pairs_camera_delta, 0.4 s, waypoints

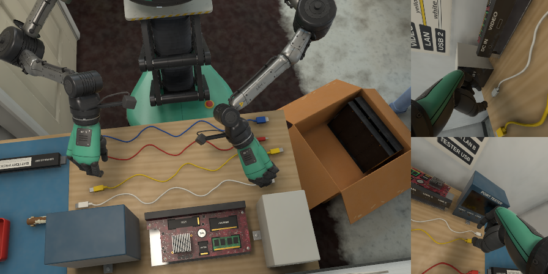R -259 70 893, 2 47 88, -12 88 -47, 13, tips 15 27 125, 15 66 125, 6 44 74, -10 41 66, -22 39 60. L 168 99 981, 59 28 76, -13 -89 43, 16, tips 15 -25 125, 15 -69 125, 6 -44 75, -10 -40 66, -22 -39 60. Base. Camera 1004, 0 -38 -93

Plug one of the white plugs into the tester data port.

R: position x=-50 y=+51 z=+36 rotation rx=+2.2 ry=-25.5 rz=+3.0 grip=+1 index index_x=+0 index_y=+1 index_z=+0 middle middle_x=+0 middle_y=+1 middle_z=+0 ring ring_x=+0 ring_y=+0 ring_z=+0 little little_x=+0 little_y=+0 little_z=+0 | L: position x=+0 y=+0 z=+0 grip=-1 thumb thumb_x=+0 thumb_y=+0 thumb_z=+0 index index_x=+0 index_y=+0 index_z=+0 middle middle_x=+0 middle_y=+0 middle_z=+0 ring ring_x=-1 ring_y=+0 ring_z=+0 little little_x=+0 little_y=+0 little_z=+1 | base forward=+0 left=+0 turn_left=+0.0
